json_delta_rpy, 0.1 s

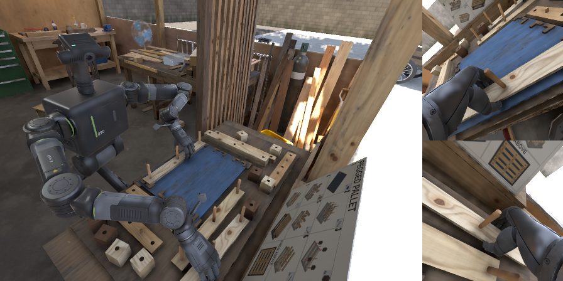R 722 -295 46, 0 1 -100, 97 -25 -1, 44, tips 16 17 124, 20 77 125, 4 76 125, -12 76 121, -28 73 109. L 401 137 46, 2 -9 -100, -97 25 -4, 45, tips 15 -18 124, 21 -78 126, 4 -78 125, -13 -78 121, -27 -74 109. Base. Camera 818 -570 726, -28 77 -58, 92 38 5

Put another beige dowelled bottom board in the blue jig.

{"right": {"position": {"x": -0.2, "y": -0.3, "z": 13.1}, "rotation": {"roll": 0.5, "pitch": -0.2, "yaw": 0.0}, "grip": 0.30, "thumb": {"thumb_x": -0.9, "thumb_y": -4.6, "thumb_z": 2.0}, "index": {"index_x": -0.1, "index_y": 2.5, "index_z": 0.5}, "middle": {"middle_x": 0.0, "middle_y": 1.4, "middle_z": 0.5}}, "left": {"position": {"x": 0.7, "y": -0.1, "z": -0.3}, "rotation": {"roll": 0.3, "pitch": 0.4, "yaw": 0.0}, "grip": 0.31}}
